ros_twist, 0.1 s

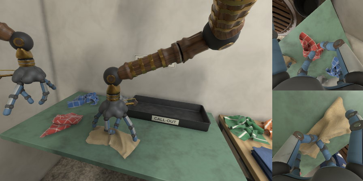R 468 32 45, 0 0 -100, -99 12 0, 0, tips 0 -14 174, 115 0 177, 0 5 171, -115 0 177. L 427 437 158, 0 0 -100, -18 98 0, 29, tips 0 25 179, 146 0 157, 0 -24 179, -146 0 157. Base. Camera -42 -196 485, 90 22 -36, 26 -96 6

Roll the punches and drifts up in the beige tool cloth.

right_twist: {linear: {x: -0.002, y: -0.003, z: 0.013}, angular: {x: 0.00, y: 0.00, z: 0.00}}
right_gripper: {position: 0.000}
right_thumb: {thumb_x: 0.000, thumb_y: 0.000, thumb_z: 0.000}
right_index: {index_x: 0.000, index_y: 0.000, index_z: 0.000}
right_middle: {middle_x: 0.000, middle_y: 0.000, middle_z: 0.000}
right_ring: {ring_x: 0.000, ring_y: 0.000, ring_z: 0.000}
left_twist: {linear: {x: 0.000, y: 0.000, z: 0.000}, angular: {x: 0.00, y: 0.00, z: 0.00}}
left_gripper: {position: 0.029}
left_thumb: {thumb_x: 0.000, thumb_y: 0.000, thumb_z: 0.000}
left_index: {index_x: 0.000, index_y: 0.000, index_z: 0.000}
left_middle: {middle_x: 0.000, middle_y: 0.000, middle_z: 0.000}
left_ring: {ring_x: 0.000, ring_y: 0.000, ring_z: 0.000}
cmd_vel: {linear: {x: 0.000, y: 0.000}, angular: {z: 0.00}}
